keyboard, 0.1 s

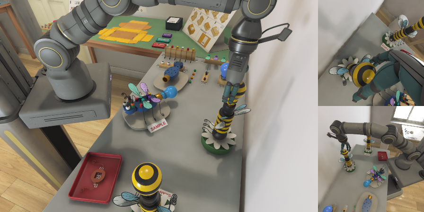R 210 321 408, 25 88 40, -46 47 -75, 77, tips 13 -6 105, 20 84 106, 5 84 105. Base. Camera 594, -1 70 72, 100 2 0

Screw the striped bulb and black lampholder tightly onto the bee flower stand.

> a4 r12 w1 q3 l1
